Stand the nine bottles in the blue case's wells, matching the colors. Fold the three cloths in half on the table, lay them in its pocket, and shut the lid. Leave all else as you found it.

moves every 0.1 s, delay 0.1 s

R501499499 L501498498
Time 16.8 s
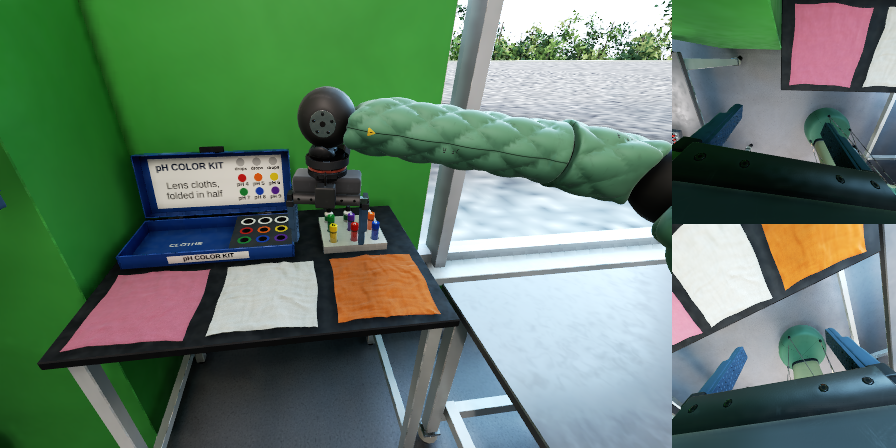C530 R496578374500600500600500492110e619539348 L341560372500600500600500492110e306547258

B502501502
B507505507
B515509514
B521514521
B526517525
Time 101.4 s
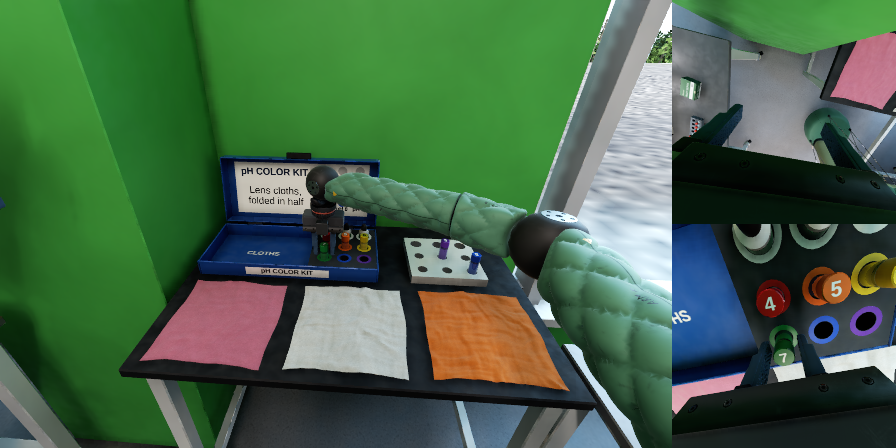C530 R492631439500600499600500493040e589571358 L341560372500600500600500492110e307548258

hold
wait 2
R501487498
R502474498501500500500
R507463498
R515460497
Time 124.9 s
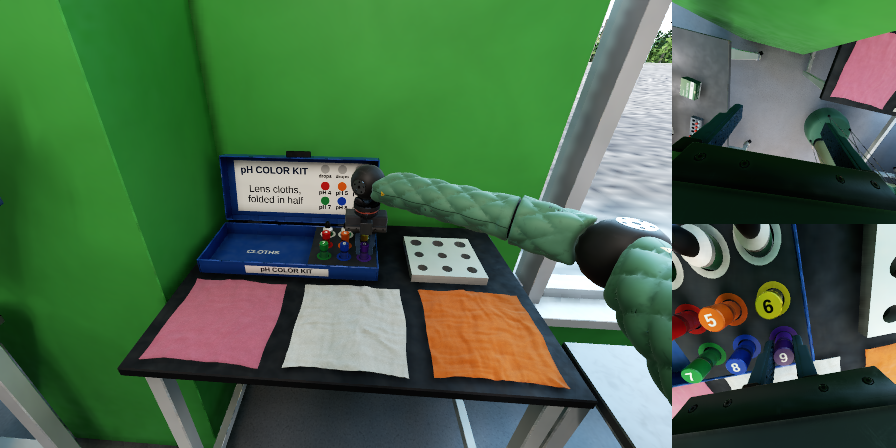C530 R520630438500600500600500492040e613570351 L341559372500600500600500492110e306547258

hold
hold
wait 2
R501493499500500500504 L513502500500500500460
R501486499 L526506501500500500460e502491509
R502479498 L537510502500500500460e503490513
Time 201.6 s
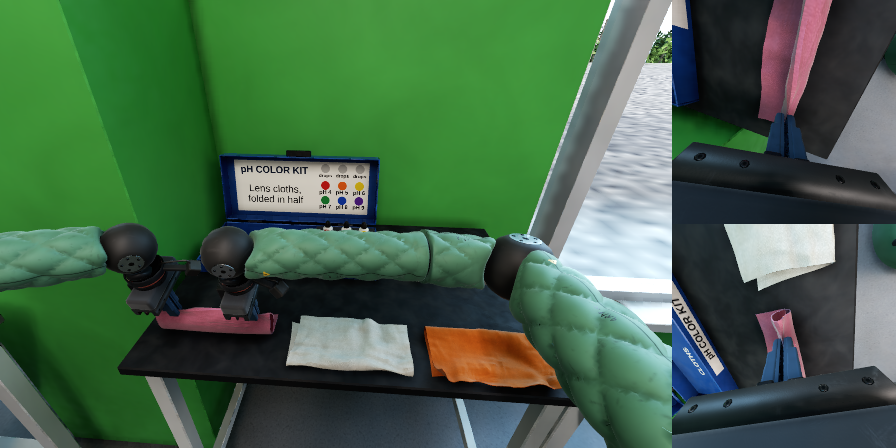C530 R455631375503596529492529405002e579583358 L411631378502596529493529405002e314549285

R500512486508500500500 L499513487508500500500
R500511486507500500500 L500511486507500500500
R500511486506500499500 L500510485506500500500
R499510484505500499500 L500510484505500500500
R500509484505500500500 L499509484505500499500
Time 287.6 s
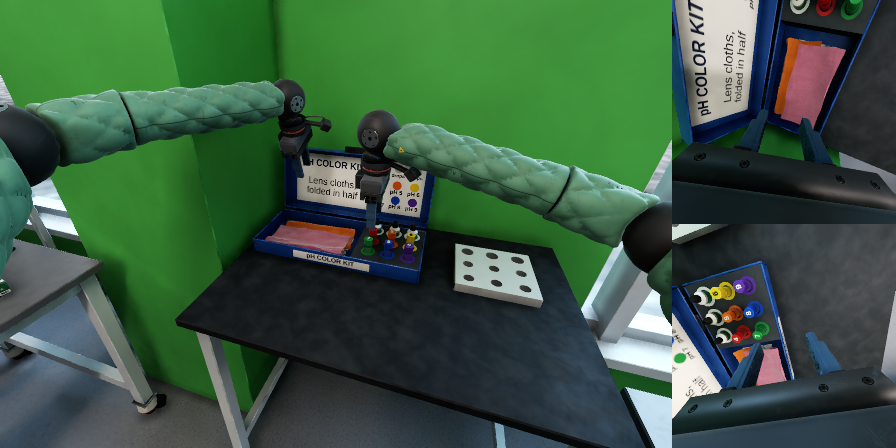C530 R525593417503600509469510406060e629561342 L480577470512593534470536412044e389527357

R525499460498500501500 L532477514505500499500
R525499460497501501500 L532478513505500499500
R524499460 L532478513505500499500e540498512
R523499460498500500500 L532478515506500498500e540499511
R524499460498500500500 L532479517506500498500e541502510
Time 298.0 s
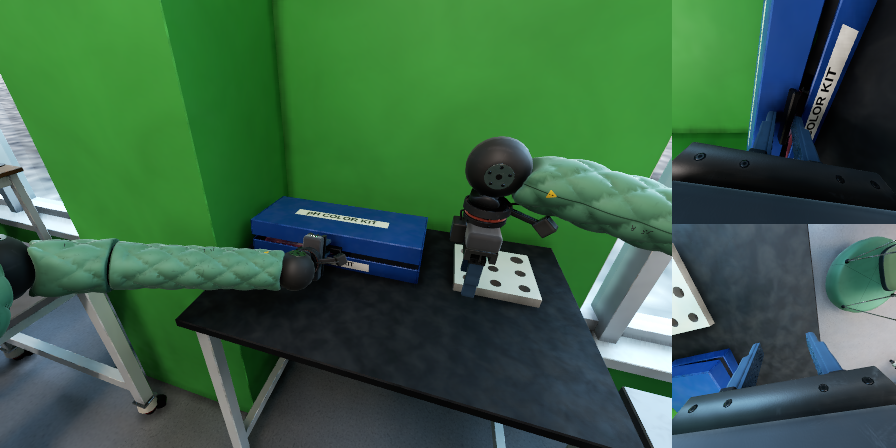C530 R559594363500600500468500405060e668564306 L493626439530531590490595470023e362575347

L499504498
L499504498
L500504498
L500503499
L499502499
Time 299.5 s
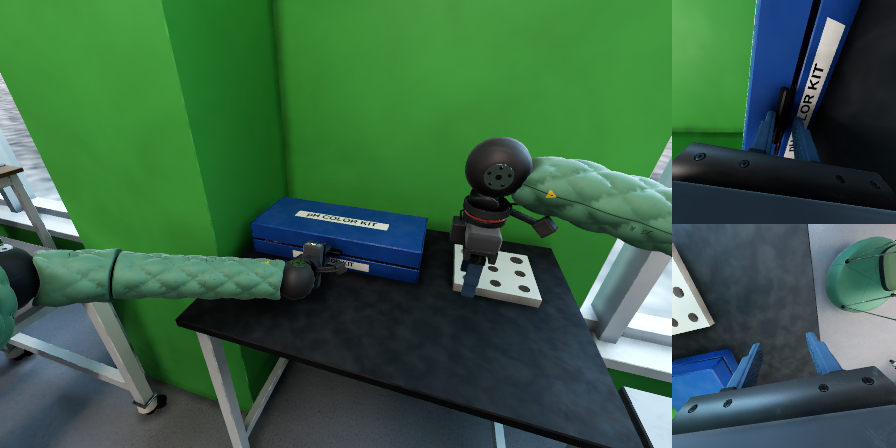C530 R559594363500600500468500405060e668564307 L493631439530530590490595472024e362579347

L499503498498500501500
L499504498497500501500
L499505498497500501500
L499505498497500501500
L499505498496500501500
L499504498
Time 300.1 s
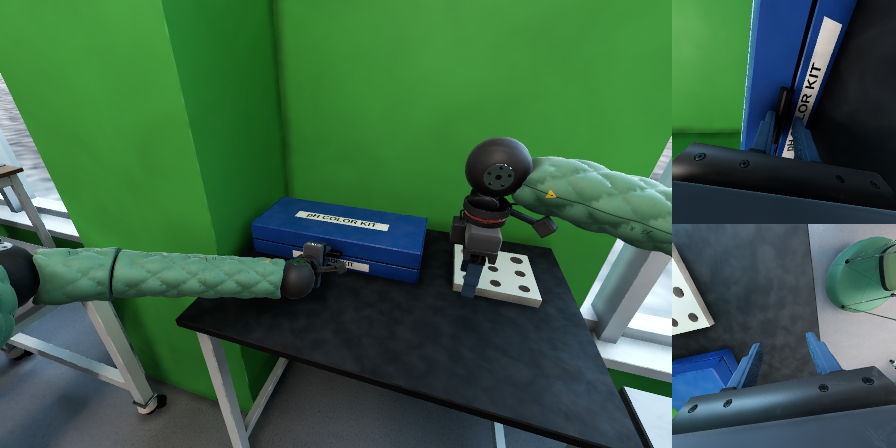C530 R559594363500600500468500405060e668564307 L493632439530533589489594468024e363578347

L499504499498500501500
L499505499
hold
L499505499
hold
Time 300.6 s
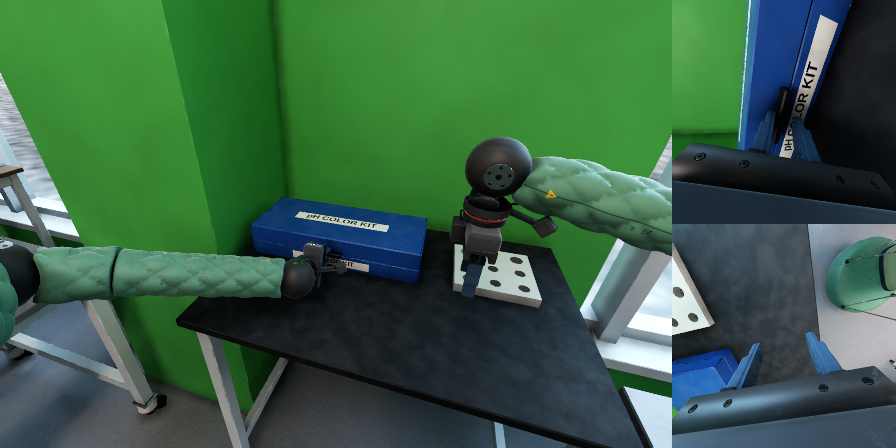C530 R559594363500600500468500405060e668564307 L493632439530535589489594467024e363578347

L499506499
hold
hold
L499500498498500501520e505496504
L499496497e504492504
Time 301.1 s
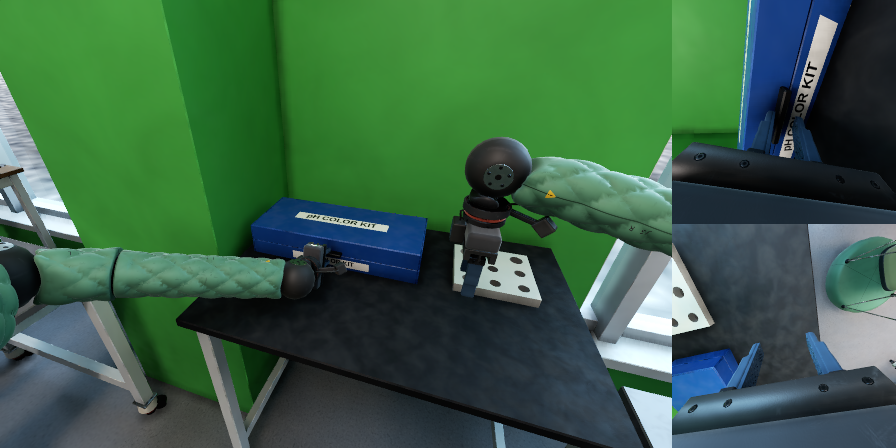C530 R559594363500600500468500405060e668565307 L493633439530534589489594468025e363578347

L498495493
L496493489
L492493479
L489491470
L487488467e484495489
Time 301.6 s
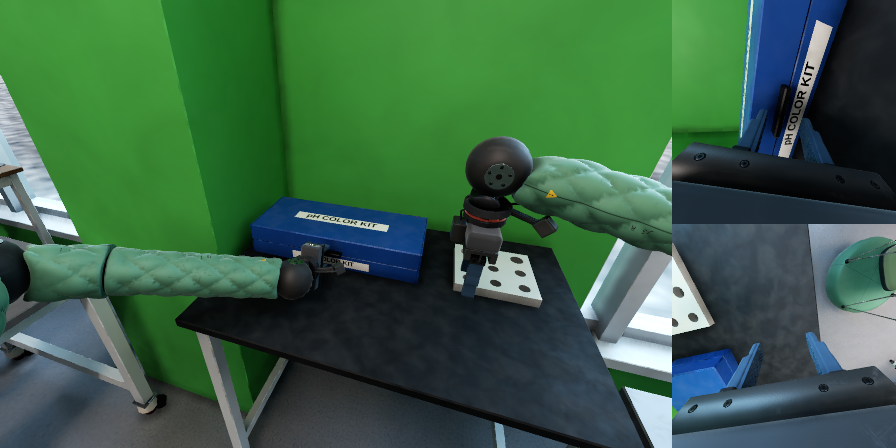C530 R559594363500600500468500405060e668564306 L490630432530536589488593466045e358575344

L486485469499500500500
L487485477494500502500
L489486482489500504500
L488482481486500505500
L485478478486500504500
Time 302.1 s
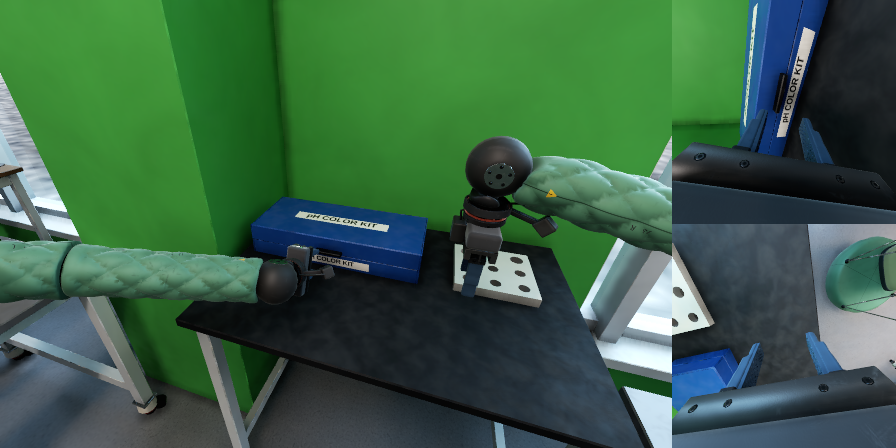C530 R559593363500600500468500405060e668564307 L484623418528547584485588456045e350564339

Re497502503 L483476477486500504500e489466491
L482475476486500505500e491465491
Re498500503 L484475476486500505500e491469491
L483477476486500504500e491474489
L483475476486500504500
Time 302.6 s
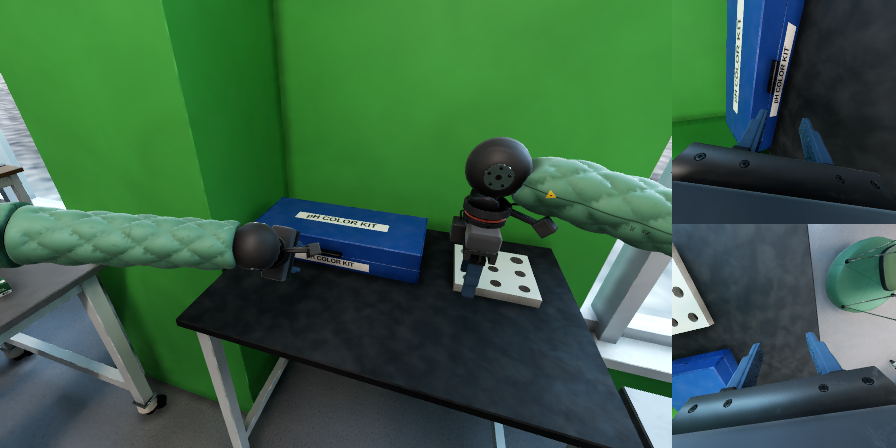C530 R559593363500600500468500405060e668564307 L475611406523569569478573435045e343547332

L483474476486500505500
L483475475486500505500
L484475476487500505500
L485478479488500504500
L487481482489500503500
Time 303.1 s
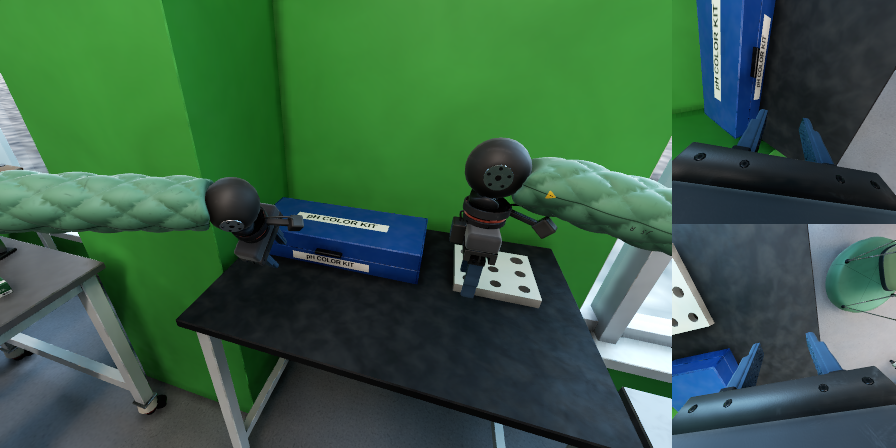C530 R559594363500600500468500405060e668564307 L466598393517585550473553420045e337537324

L490485486492500503500
L494489490495500502500e501492499
L497494495497500501500
L499497498
hold
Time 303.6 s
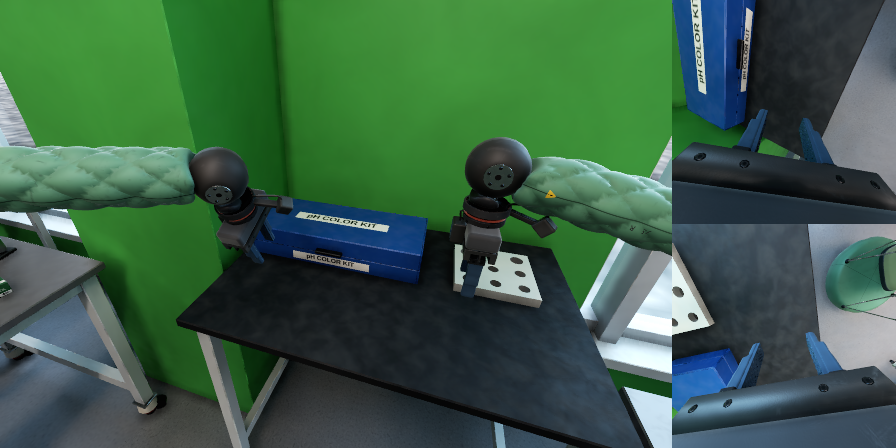C530 R559594363500600500468500405060e668564307 L462593388514591540471542414045e336533322

hold
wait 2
L501499499
hold
L501499499
hold
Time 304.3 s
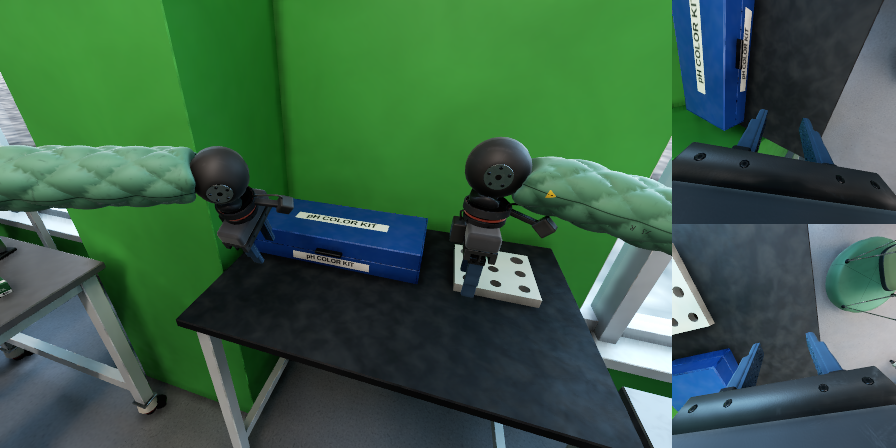C530 R559594363500600500468500405060e668564307 L462593388514591540471542414045e337533322

hold
hold
hold
hold
hold
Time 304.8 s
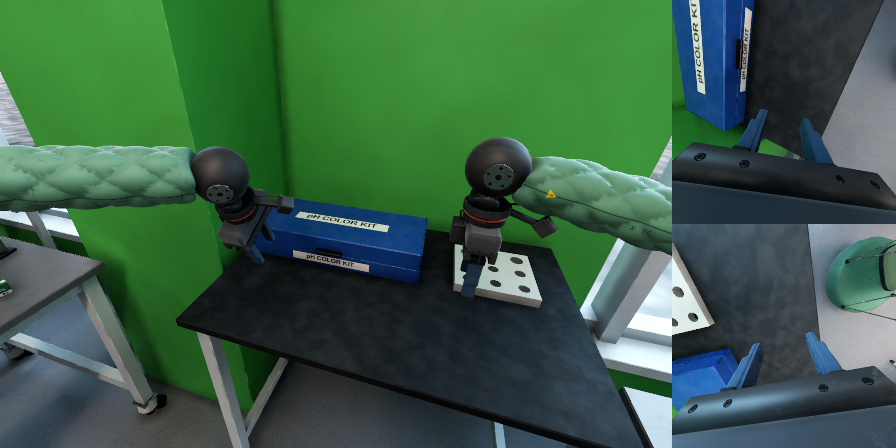C530 R559594363500600500468500405060e668564307 L462593388514591540471542414045e337533322

hold
hold
hold
hold
hold
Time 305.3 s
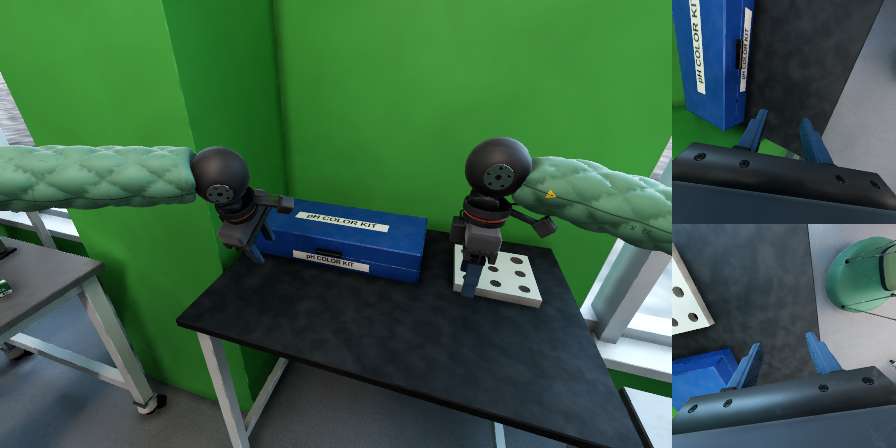C530 R559594363500600500468500405060e668564307 L462593388514591540471542414045e337533322

done
